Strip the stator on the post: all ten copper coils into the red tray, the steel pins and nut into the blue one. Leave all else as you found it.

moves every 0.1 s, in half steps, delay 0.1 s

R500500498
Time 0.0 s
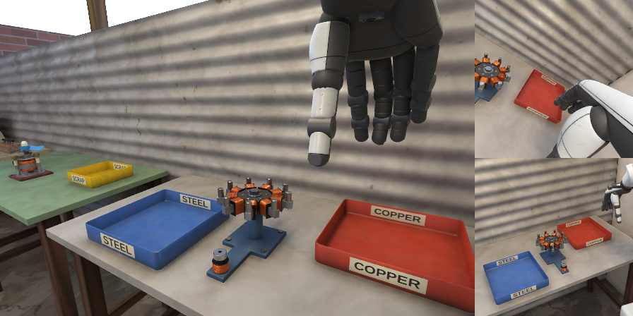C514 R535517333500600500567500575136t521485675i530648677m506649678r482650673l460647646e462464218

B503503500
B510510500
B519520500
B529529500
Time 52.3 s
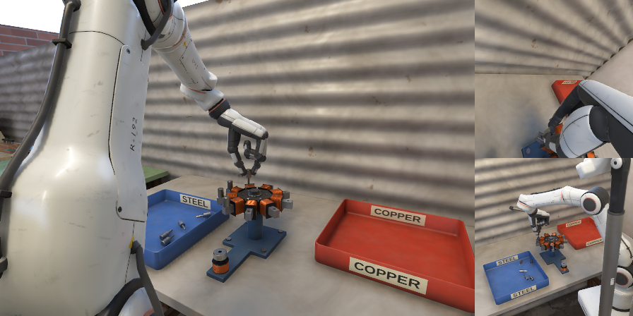C514 R506559442500600501599500515000t522551676i523582678m510562594r486558583l470558575e469473330

R464464500500502500500
R435472504500504500500m500502498r500502498l500501499
R414488507500506500500
R401508509498506500500
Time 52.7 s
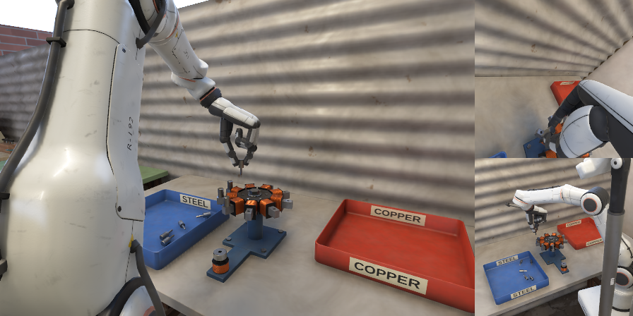C514 R496551443500600501599500513000t522551676i523582678m510563590r486560580l469559572e465473331

R401522509498506502500
R406538508500506502500
R414552507500506502500
R422562506500506502500
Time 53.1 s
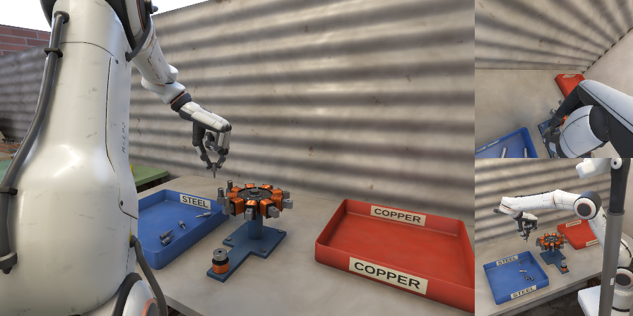C514 R475557445500600500600500508001t522551676i523582678m510564590r486560580l469559572e458477337

R426570507500506502500
R434576506500506502500
R447582504502504502500
R463586502502504502500
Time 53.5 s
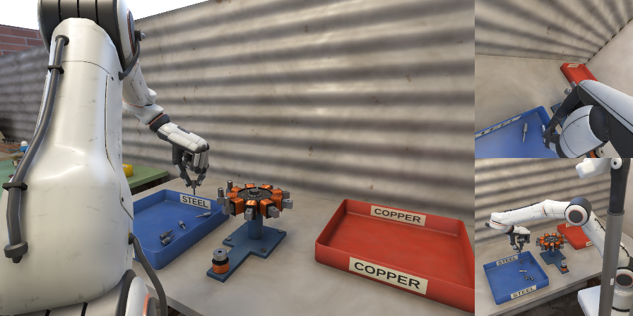C514 R461571447500600500600500503001t522551676i523582678m510564590r486560580l469559572e453483343

R482588499
R494572499
R501550496
R501524496
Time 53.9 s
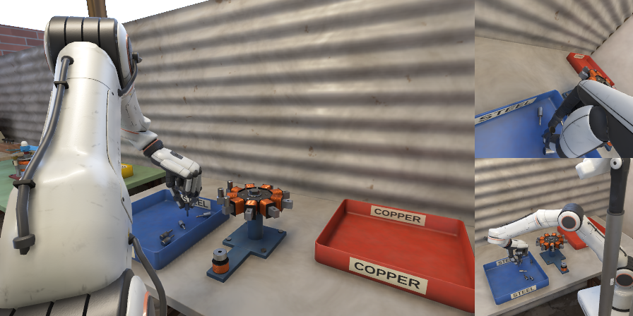C514 R455590447500600500600500501001t522551676i523582678m510564590r486560580l469559572e450488348

hold
hold
R500498498
hold
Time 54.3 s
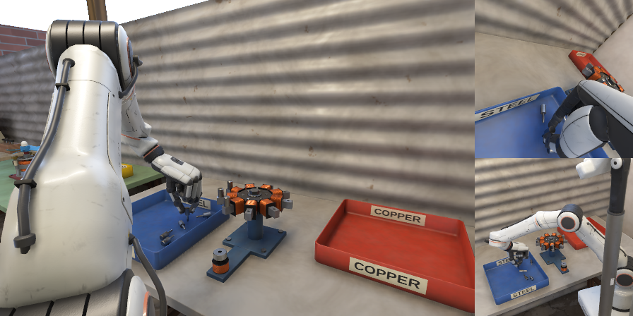C514 R455593447499600501600501501001t521551676i523582678m510564590r486560580l469559572e450489349

hold
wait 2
Rt501511496i502488496
Rt500501500i500499500
Rt500499500i500501500
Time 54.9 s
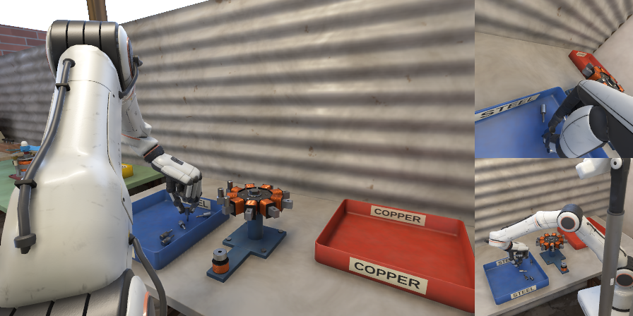C514 R455593447499600500600501502001t521550676i523582678m510564590r486560580l469559572e450489349

Rt500499500i500502500
Rt500499500
hold
R500490498
R503474496
